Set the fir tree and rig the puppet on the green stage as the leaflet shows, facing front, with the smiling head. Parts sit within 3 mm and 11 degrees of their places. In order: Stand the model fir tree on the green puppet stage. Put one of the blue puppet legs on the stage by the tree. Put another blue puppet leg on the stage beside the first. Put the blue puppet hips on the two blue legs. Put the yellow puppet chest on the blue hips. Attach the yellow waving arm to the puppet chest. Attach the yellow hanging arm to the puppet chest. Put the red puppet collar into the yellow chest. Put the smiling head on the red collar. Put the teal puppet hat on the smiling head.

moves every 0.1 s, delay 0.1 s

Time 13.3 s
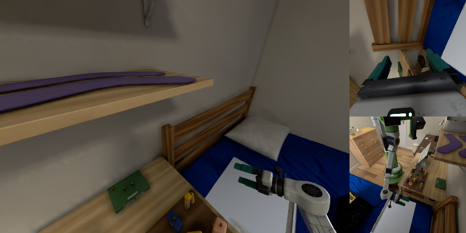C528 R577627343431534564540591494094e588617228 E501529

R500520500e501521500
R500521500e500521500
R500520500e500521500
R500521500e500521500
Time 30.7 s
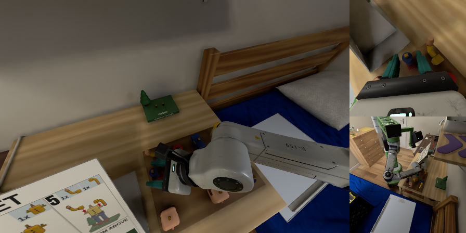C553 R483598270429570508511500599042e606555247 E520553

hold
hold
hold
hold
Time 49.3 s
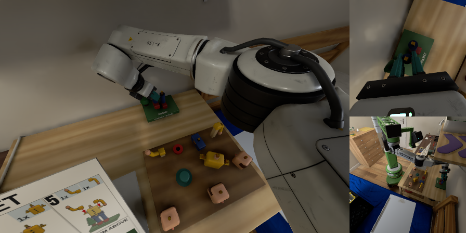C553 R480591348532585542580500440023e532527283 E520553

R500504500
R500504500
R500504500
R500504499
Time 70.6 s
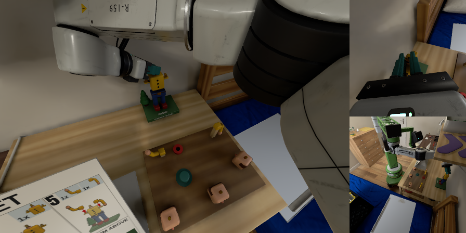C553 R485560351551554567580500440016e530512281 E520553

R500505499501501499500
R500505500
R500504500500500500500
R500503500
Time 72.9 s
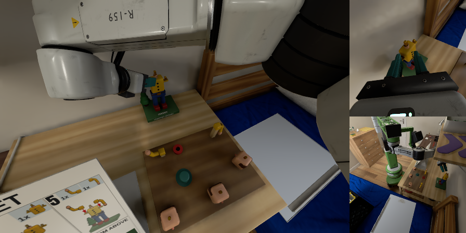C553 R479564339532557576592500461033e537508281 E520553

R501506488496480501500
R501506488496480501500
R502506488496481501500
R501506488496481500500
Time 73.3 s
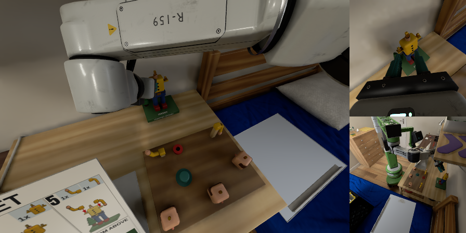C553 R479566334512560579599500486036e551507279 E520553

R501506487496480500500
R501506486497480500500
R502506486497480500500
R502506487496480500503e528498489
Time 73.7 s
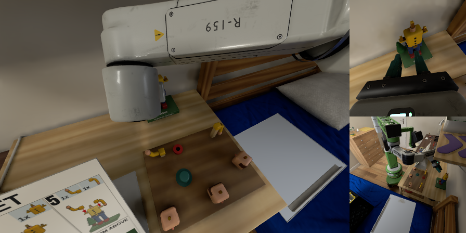C553 R480569328487565575598500518036e565507276 E520553

R502505487496481499500
R502505486497481499500
R502506485497480499500
R502506485497480499500
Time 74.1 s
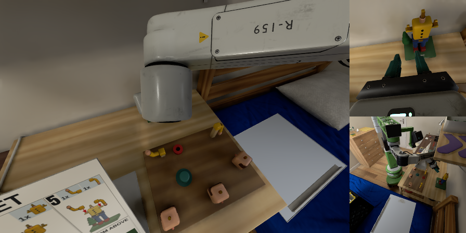C553 R481572322468569565590500545039e576506271 E520553

R502506486497480498500
R503506485497480498500
R504506485497481497500
R504506485497481497500
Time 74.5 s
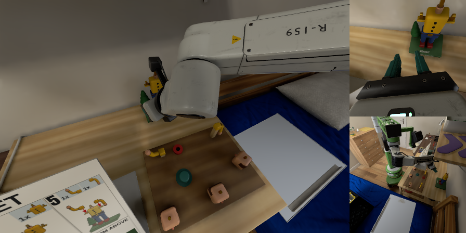C553 R482574316453572551573500568039e584506266 E520553

R503506485497480498500
R504506485498480498503
R504506485498480497500
R504506484498480497500
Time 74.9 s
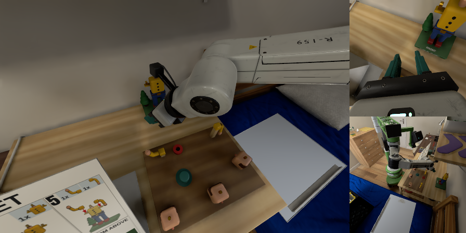C553 R483577310444576533551500586039e590509263 E520553

R504506484499480497500
R504506484499480497500
R504506484499480497500
R505506485499480497500
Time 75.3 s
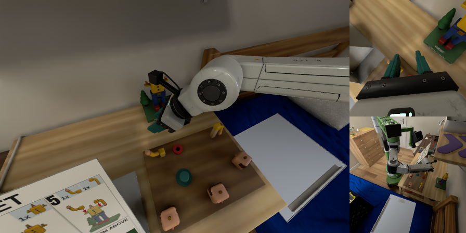C553 R485579303440579515525500597042e595519262 E520553

R506506485500480496500
R506506484500480496500
R506506484500480496500
R506506486500480497503
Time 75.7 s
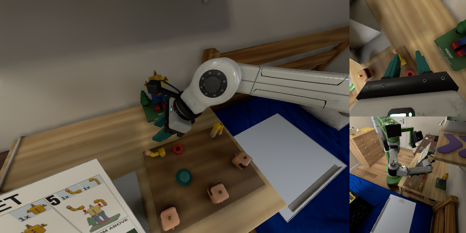C553 R487582296443582498496500600042e595527262 E520553

R505505486500481497500
R505505487500483497500
R503508489501487497500
R501511493501492498500
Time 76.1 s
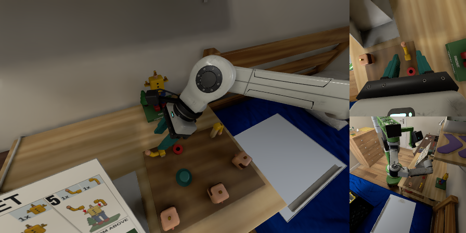C553 R490584291449584484470500595045e594530263 E520553

R499508496500496499500
hold
hold
hold
R500507500
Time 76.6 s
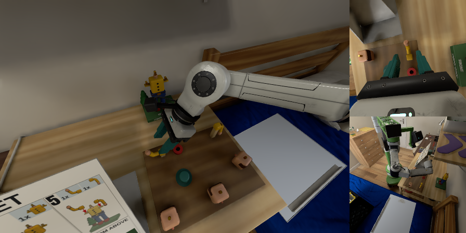C553 R489587289451585481465500594045e592532264 E520553

R498516500
R495524498
R493528497
R494526498
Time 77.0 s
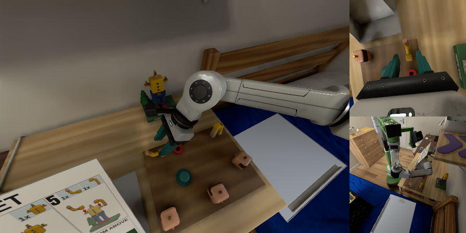C553 R488593289451585481465501594045e591535265 E520553

R495521498
R497516498
R497512498
R498506500
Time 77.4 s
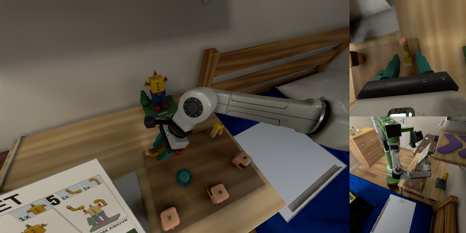C553 R486603288451585481465501594045e590541265 E520553

hold
hold
R500500500500500500468
hold
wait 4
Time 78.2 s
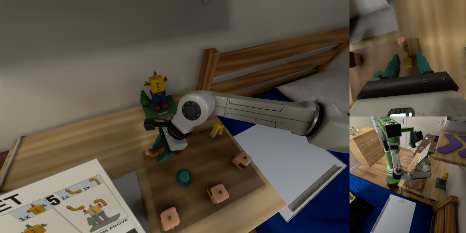C553 R486604288451585481465501594045e589542266 E520553

hold
hold
hold
R500499500
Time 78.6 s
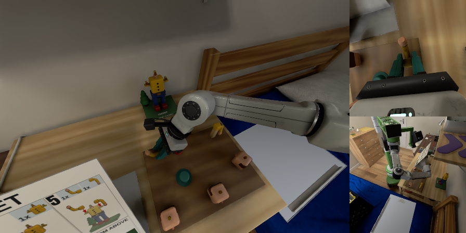C553 R486604288451585481465501594022e589542266 E520553

hold
hold
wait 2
Re500489502
Re498481504
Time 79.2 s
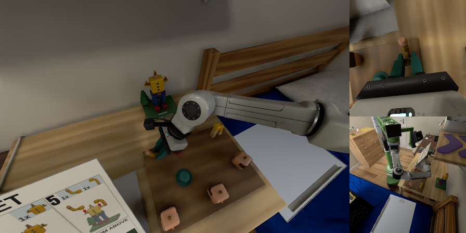C553 R486604288451585481465501594022e589542266 E520553

Re499480503
Re499486502
hold
hold
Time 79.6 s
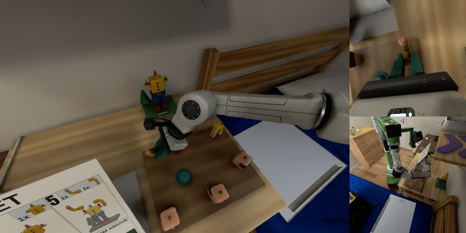C553 R486604288451585481465501594022e588534267 E520553

hold
R500490500
R500479500
R500469504
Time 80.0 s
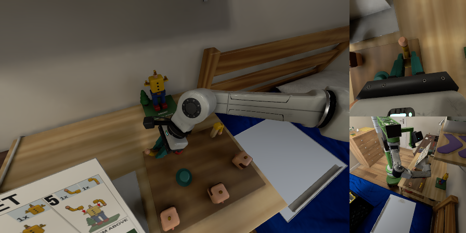C553 R486601288451585481465501594022e588533267 E520553

R499465509500500501500
R496461519
R494460527499499502500
R492462533499499502500
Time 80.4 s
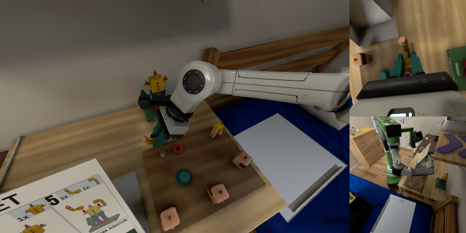C553 R485586294450585481465500594022e588526267 E520553

R491465536499499502500
R490468539500499502500
R490470541500500502500
R490471542500500502500
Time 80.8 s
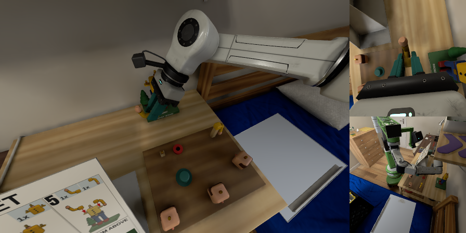C553 R481572310448583479463500593022e580522272 E520553

R489473542500499502500
R487478544500499502500
R485483545
R484491544
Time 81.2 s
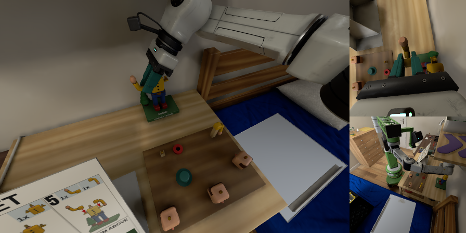C553 R477561328446581478462500593022e565520278 E520553

R484498540500501500500e442502510
R489507527e457504506
R494512515
R498511506501500500500
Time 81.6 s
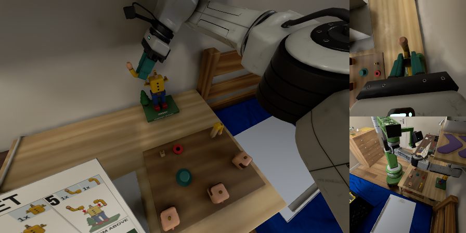C553 R471561342445581477463500593022e543522282 E520553

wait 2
R501500500
hold
R500501500
R499503501
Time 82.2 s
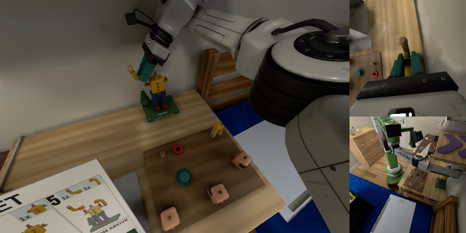C553 R471564343445581478462500593022e541524283 E520553

R499505501500500499500
R500505500
R500505500
R500505500
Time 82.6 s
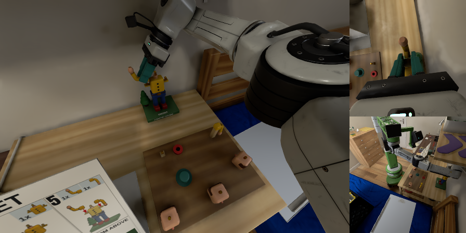C553 R471566344446581478462500593022e540524283 E520553

R499505499
R500505499
R500505500
R500505500
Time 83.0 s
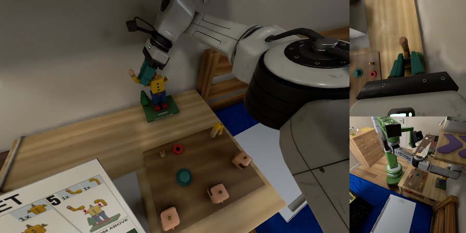C553 R471568343446581478462500593022e541526283 E520553

R500504500
hold
hold
R500500500501500500517
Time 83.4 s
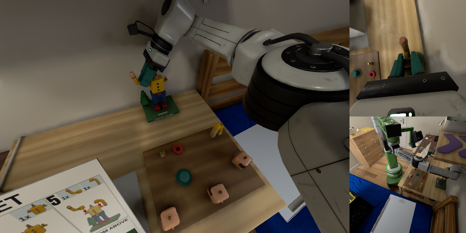C553 R471570344446581478462500593022e541527283 E520553

hold
hold
hold
hold
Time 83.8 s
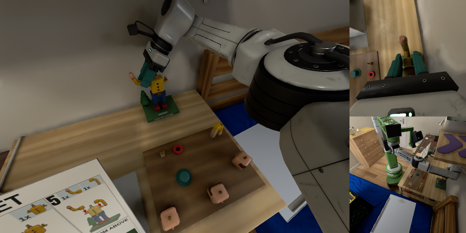C553 R471570344446581479462499593031e541527283 E520553

hold
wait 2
R502491501
R505481502
R508473501
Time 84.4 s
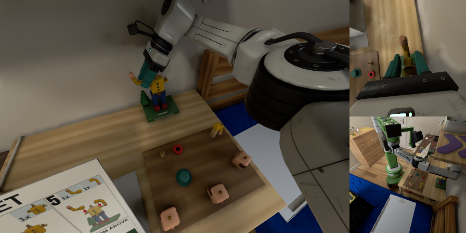C553 R471569344446581479462499593039e541526283 E520553

R509473498
R511484486
R513497474499500500503e544499495
R515506464e555503490
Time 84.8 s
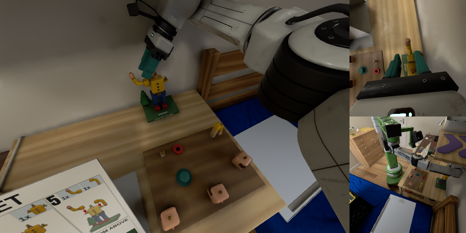C553 R474559343446581479462499593039e546520282 E520553

R515510457500500500505
R516511455
R515511458
R512510466
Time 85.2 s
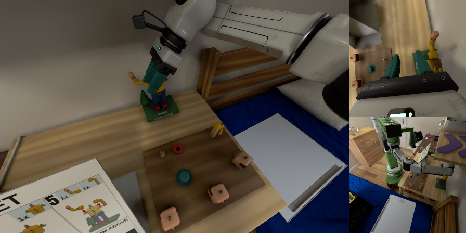C553 R481562325446582479463499593044e569521277 E520553

R508507475
R504504486
R502501494
hold
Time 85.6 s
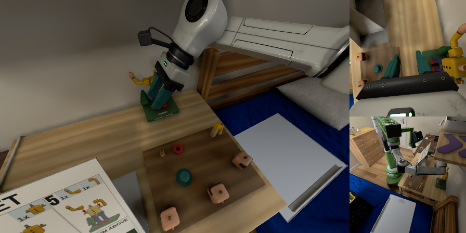C553 R484565314446581479463499593044e579522273 E520553

hold
hold
R500500500500500501500
R500500500499501503500
R501500501499503505500e508504496
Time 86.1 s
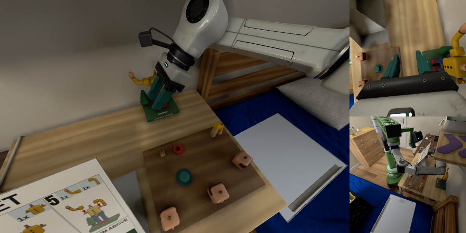C553 R485565314446581479463499593044e579522272 E520553

R501500501498506508500
R502499502497509511500e519510490
R504498505496512514500e524512487
R507496507496515517500e528516483
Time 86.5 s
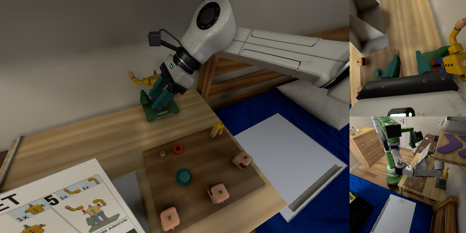C553 R485565315435574481470499595044e584525270 E520553

R511494509495518519500e532521477
R515491513494522521500e534521473
R521489516493525522500e534523470
R528488520492528522500e534526465
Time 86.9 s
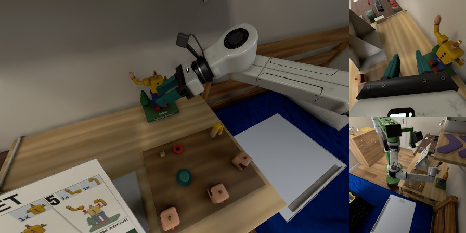C553 R489563319415553496496501600044e597533261 E520553

R537489523491530522500e533529460
R545492524490532522500e530529458
R553495523489534522500e528528454
R560501520487534521500e525528451
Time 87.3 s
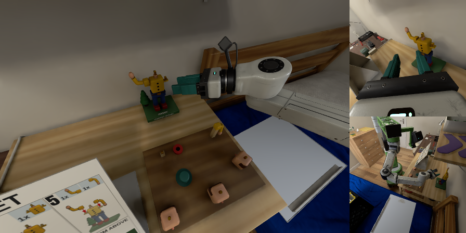C553 R502559327408529525531516594044e610544245 E520553

R566507516485534519500e520528451
R568514511484533518500e516528450
R566519505484532517500
R562526497483530515500
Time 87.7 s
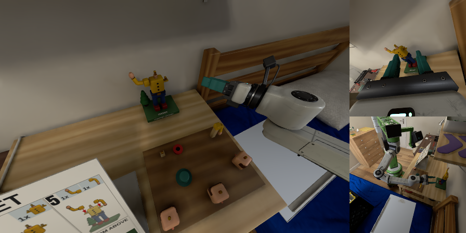C553 R531561335428512568564550559044e619555224 E520553

R557528491483527513500e504522457
R550529487483523511500e501521461
R541528484484519510500
R533526482486516508500e498514471
